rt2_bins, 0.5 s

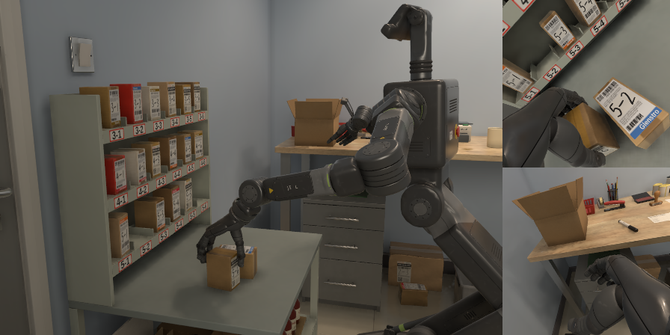R 448 -420 962, 77 0 -64, 0 -100 0, 75, tips 15 2 124, 21 92 125, 4 92 125, -13 92 122, -27 90 109. L 369 548 770, 0 -1 -100, -100 -9 0, 79, tips 15 0 125, 21 -94 126, 4 -94 125, -13 -94 122, -28 -95 107. Base. Camera -278 1477 1237, 51 -84 -19, -86 -52 -1

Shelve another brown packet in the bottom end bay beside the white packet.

0 128 128 128 128 128 128 55 128 128 128 128 128 128 128 128 128 128 128 128 128 128 128 128 128 128 128 128 128 86 128 123 128 128 133 128 128 134 128 128 134 128 128 135 129 128 128 128
